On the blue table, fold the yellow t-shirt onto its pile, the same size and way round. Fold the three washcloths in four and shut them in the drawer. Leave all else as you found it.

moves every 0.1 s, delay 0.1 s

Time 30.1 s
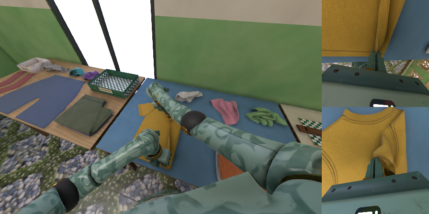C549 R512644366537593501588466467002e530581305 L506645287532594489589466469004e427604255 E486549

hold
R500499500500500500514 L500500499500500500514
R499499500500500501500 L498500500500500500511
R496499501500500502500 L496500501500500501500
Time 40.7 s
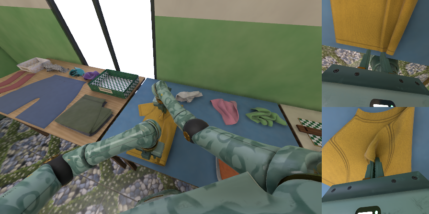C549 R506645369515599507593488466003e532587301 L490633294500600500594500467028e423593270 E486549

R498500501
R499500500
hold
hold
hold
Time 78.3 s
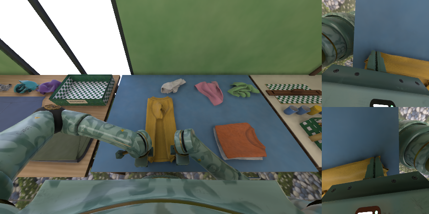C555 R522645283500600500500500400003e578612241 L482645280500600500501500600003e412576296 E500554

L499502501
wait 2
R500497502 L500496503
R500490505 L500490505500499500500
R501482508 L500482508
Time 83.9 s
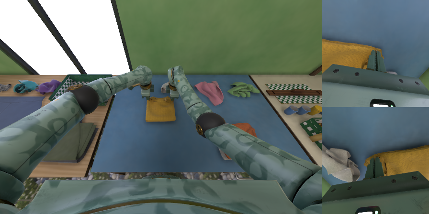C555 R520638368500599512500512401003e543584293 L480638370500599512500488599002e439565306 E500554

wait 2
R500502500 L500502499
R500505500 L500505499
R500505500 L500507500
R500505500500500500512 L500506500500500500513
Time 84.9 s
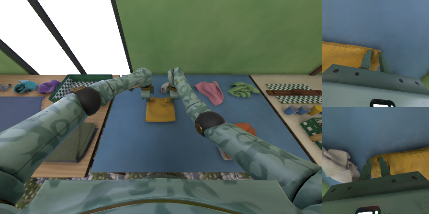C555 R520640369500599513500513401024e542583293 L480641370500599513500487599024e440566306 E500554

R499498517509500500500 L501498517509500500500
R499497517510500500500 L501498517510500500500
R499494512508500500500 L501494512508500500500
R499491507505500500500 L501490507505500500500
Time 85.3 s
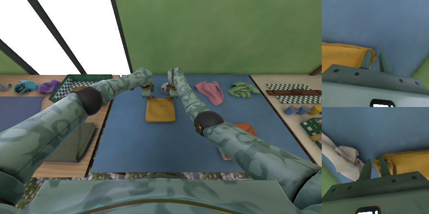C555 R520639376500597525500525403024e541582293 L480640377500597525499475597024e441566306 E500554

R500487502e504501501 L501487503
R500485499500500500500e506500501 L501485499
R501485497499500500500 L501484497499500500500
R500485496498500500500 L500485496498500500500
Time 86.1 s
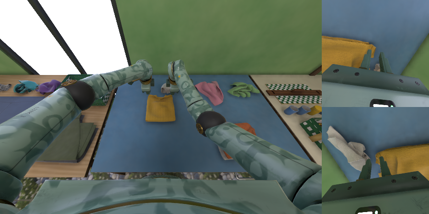C555 R520628376500596527500527404028e543583293 L481628377500597526500474597027e436561308 E500554

L500497498
L500499499
hold
hold
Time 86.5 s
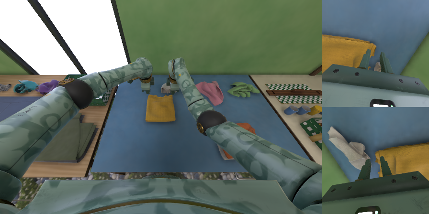C555 R520626376500597525500525403028e544582294 L481627377500597525500475597028e435560308 E500554

hold
R500499499
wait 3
R501500500500500499500
R504501501502499496500
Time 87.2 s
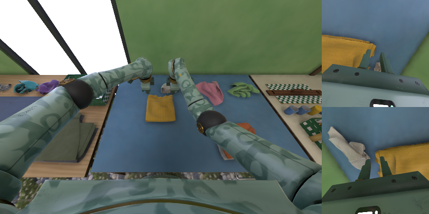C555 R520626376500597525500525403028e544582294 L481627377500597525500475597028e435560308 E500554

R508502502504498492500
R513502504506496489500
R516501506508495485500
R518500507510493480500
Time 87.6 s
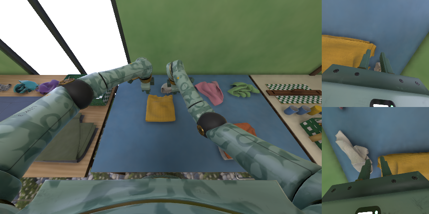C555 R525627377512594532508531405028e544584293 L481627377500597525500475597028e435560308 E500554

R518498507512491476500
R517494508514489473500
R512489507516486471500
R503484506517483468500
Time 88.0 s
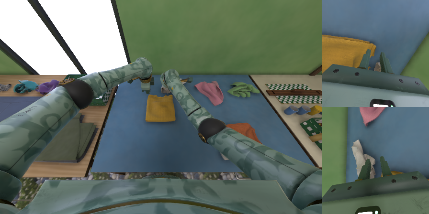C555 R532625381539576552536540416028e546588289 L481627377500597525500475597028e435560308 E500554

R492480503519480465500e509515487
R478477497520477464500
R462476490521472462500
R447474486521465457500
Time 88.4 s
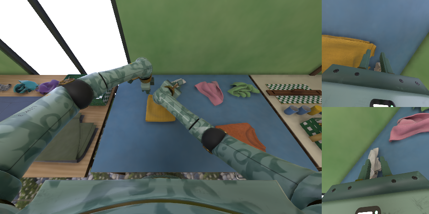C555 R526616381546533583578529445028e549595283 L481627377500597525500475597028e435560308 E500554

R448477490516464456500e519513486
R462483501510468460500e521507493
R476486510506473463500e523501500
R483487512506476464500e524498503
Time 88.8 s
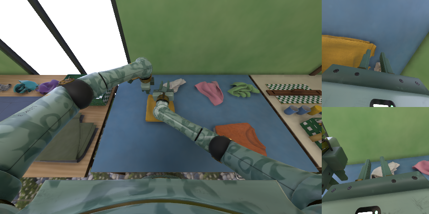C555 R507607380507496600597477492028e556600277 L481627377500597525500475597028e435561308 E500554

R485488510507476465500e525497504
R486490506508476464500e525496504
R487492501510476464500e525495504
R489495495512475465500e526494504
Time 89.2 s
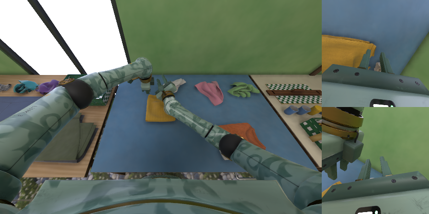C555 R500603383469493595569429517028e566599279 L481627377500597525500475597028e435560308 E500554

R491498490513474465500e526493503
R495499486515474466500e525492503
R498500481517474468500e524492502
R501503477518474469500e523492501
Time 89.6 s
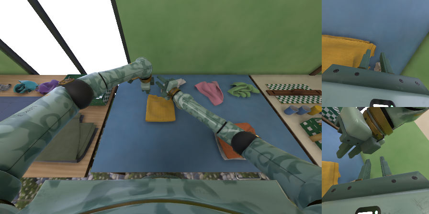C555 R496603378434501575516402515028e577596280 L481627377500597525500475597028e435560308 E500554

R502503472519472470500e521491502
R497503466520470471500e518488505
R488503458520466472500
R479506448520461471500
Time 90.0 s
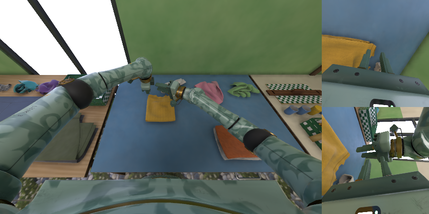C555 R495606364413519545471406483028e586593281 L481627377500597525500475597028e435560308 E500554

R476512442521458469500
R485520442520458467500e498471527
R500525448519460465500e498467528
R516526459517464466500e497468524
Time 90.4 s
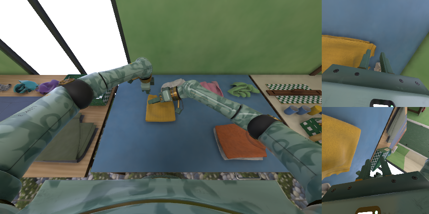C555 R487614340417556502457438435028e588583290 L481627377500597525500475597028e435560308 E500554

R528524471516468468500e497470521
R536520482515471469500e497471518
R540516490513474471500e497473515
R539510497511478474500e497475513
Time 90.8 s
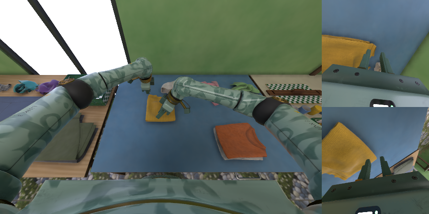C555 R500624329455589490473476407028e587571298 L481627377500597525500475597028e435561308 E500554

R537506501510482477500e497478511
R533503504508485480500
R528500505507488483500
R521498505505491487500
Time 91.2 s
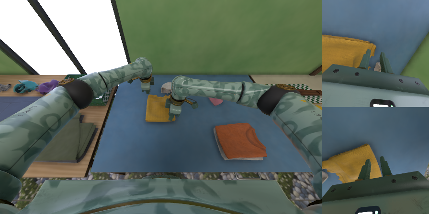C555 R515627329489599496493495400028e587562302 L481627377500597525500475597028e435560308 E500554

R515497504503495492500
R508498502502497495500
hold
R500499500
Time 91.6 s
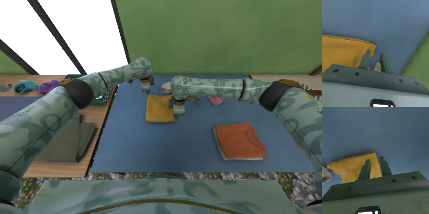C555 R521627331500600500500500400028e587558303 L481627377500597525500475597028e435560308 E500554

R500499500
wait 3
R499499499
hold
hold
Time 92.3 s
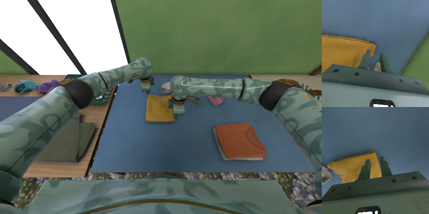C555 R521627331500600500500500400028e586558304 L481627377500597525500475597028e435560308 E500554

L500500498
R499500500 L500500490498500500500
R499501500 L500500481496500500500
R498503500 L501501470494500500500e483499498
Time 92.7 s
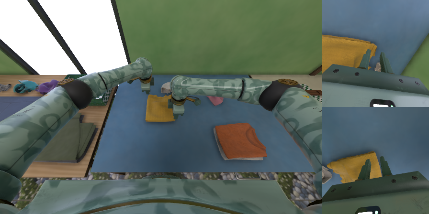C555 R520627331500600500500500400028e586558304 L481627375500597524500476597028e434561308 E500554

R498504501 L501503461492500500500e480499497
R498506501 L501504458491500500500
R498507501 L501505457492500500500
R497507502 L501506458492500500500
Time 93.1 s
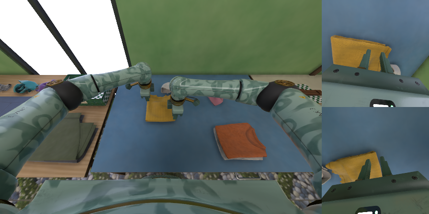C555 R520629332500600500500500400028e585559304 L481628360500599514500486599028e426561307 E500554

R497508502 L501508458493500500500
R498510502 L502512459493500500500
R498511502 L502515462494500500500
R498509502 L501512472495500500500
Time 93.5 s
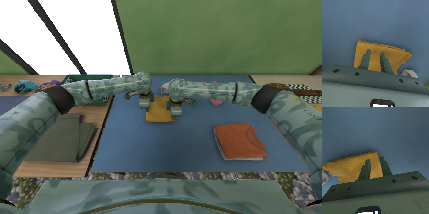C555 R519633333500600500500500400028e583562303 L482632342500600505500495600028e420563304 E500554

R498505501 L500507483
L500503491
R500500500
hold
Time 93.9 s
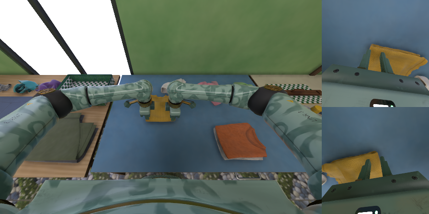C555 R518636333500600500500500400028e581564303 L482636334500600501500499600028e418566303 E500554

L500500500
R500500499
R500502501 L500502500
R500505503 L500505501
R500508504 L500508502
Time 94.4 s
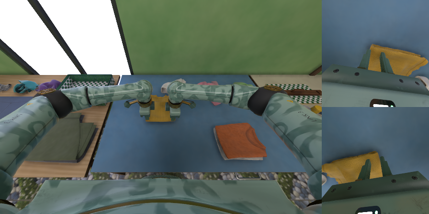C555 R518636334500600500500500400028e581564303 L482636334500600501500499600028e418566303 E500554

R500511504 L499511501
R500512502 L499513500
R500512500 L500512500
R500509500 L500509500
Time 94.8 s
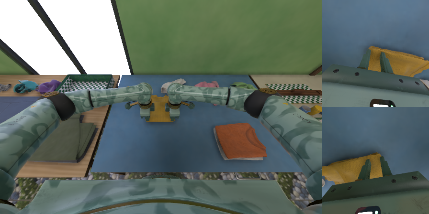C555 R518641335500600500500500400028e580566303 L482641334500600500500500600028e419569302 E500554

R500506500 L500506499
hold
L500501500
hold
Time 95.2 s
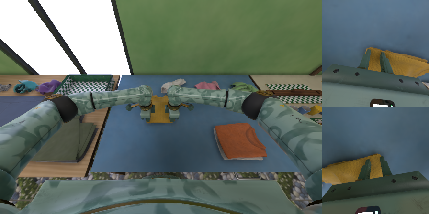C555 R518643335500600500500500400028e579568302 L482644334500600501500499600028e420570301 E500554

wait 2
R500504499 L499501500
R500506500
R501506499 L500502500
R501507499
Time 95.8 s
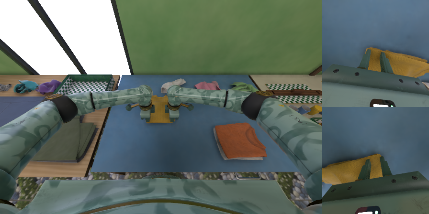C555 R518644336500600500500500400028e579568302 L482644335500600501500499600028e420570302 E500554

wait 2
L500502500
R501506499499500500496 L500503500500500500496
R501506500 L500502501
R500506501500501500494 L499502502499500500495
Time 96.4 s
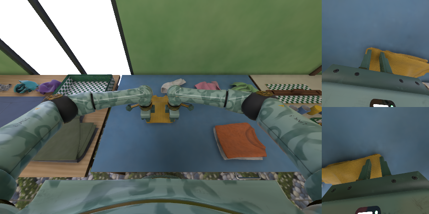C555 R518644336500600500500500400024e579568302 L482644335500600501500499600024e420570302 E500554

R501506502 L499502503
R501506502499500500495 L500502503500500500496
R501506502 L500502504
R501506502500500500494 L500502503500500500495
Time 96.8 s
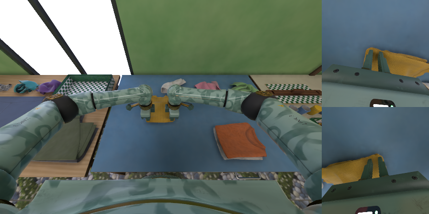C555 R518644337499600500500500400017e578568303 L482644336500600500500500600016e420570302 E500554

R501506502 L499502503
R501506502500500499497 L499502504500500500497
R501506503 L500502504
R501507503500500500497 L500502504500500500497
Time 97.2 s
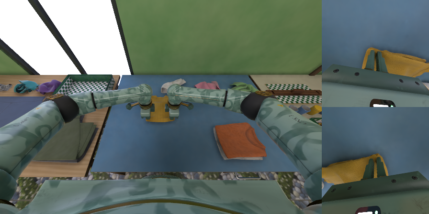C555 R518644338500600500500500400010e578568303 L482644337500600500500500600008e421570302 E500554

R501506503
R501506503 L500502503
R501507504 L499503504
L499502504
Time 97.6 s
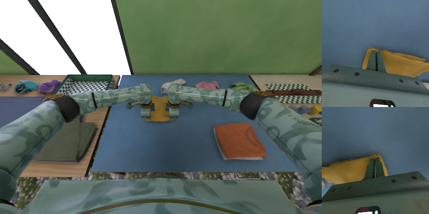C555 R517644339499600500500500400005e578568303 L482644337501600500500500600002e421570302 E500554

R502506502
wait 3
R502507501
hold
hold
L500503502
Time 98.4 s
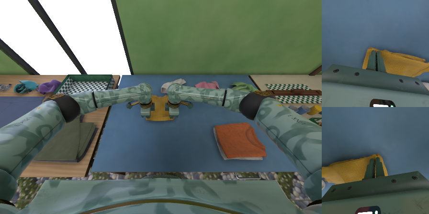C555 R517644339499600500500500400005e577568303 L482644338501600500500500600002e421570302 E500554

hold
hold
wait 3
R502503501500500499500 L499499501
R502498501 L499494501500499501500
